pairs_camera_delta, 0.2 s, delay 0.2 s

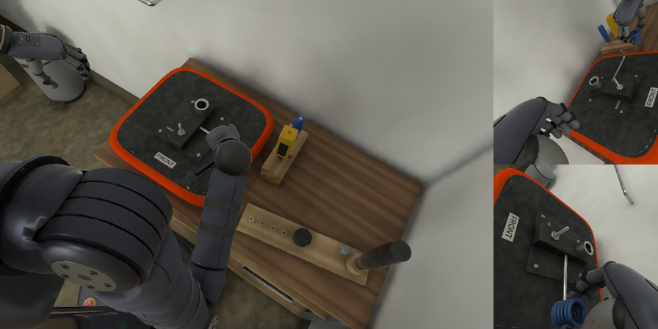R -58 -29 808, 17 31 94, -48 -80 35, 29, tips 14 25 124, 24 69 126, 6 68 125, -10 43 56, -22 42 51. L -438 -211 737, 3 39 92, -93 35 -11, 61, tips 15 -9 125, 21 -85 126, 4 -85 125, -12 -86 122, -27 -88 109. Base. Camera 902, 6 -43 -90

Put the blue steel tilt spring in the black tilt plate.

R: position x=-74 y=-66 z=+0 rotation rx=+0.3 ry=-1.3 rz=-2.5 grip=-15 thumb thumb_x=+1 thumb_y=+10 thumb_z=-2 index index_x=-1 index_y=-6 index_z=-1 middle middle_x=+0 middle_y=-4 middle_z=-1 ring ring_x=+0 ring_y=+0 ring_z=+0 little little_x=+0 little_y=+0 little_z=+0 | L: position x=+0 y=+0 z=+0 rotation rx=+0.0 ry=+0.0 rz=+0.0 thumb thumb_x=+0 thumb_y=+0 thumb_z=+0 index index_x=+0 index_y=-1 index_z=+0 middle middle_x=+0 middle_y=+0 middle_z=+0 ring ring_x=+0 ring_y=+0 ring_z=+0 little little_x=+0 little_y=+0 little_z=+0 | base forward=+0 left=+0 turn_left=+0.0
